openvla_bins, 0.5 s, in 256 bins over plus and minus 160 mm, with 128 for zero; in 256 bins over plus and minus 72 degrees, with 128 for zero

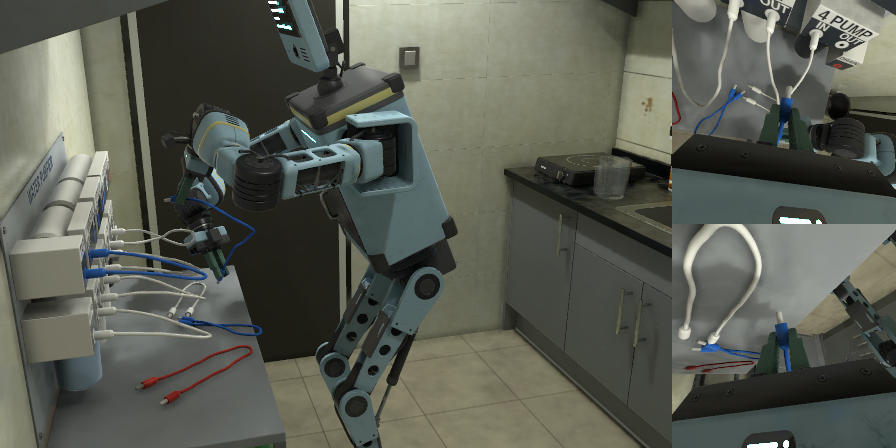R -307 131 1846, 42 90 -14, 64 -19 75, 14. L -381 -66 1687, -43 85 31, -25 -44 86, 14. Base. Camera 1532, -1 -95 -31

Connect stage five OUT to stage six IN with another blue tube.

119 49 77 138 88 159 0 135 119 58 141 127 132 0 128 128 128
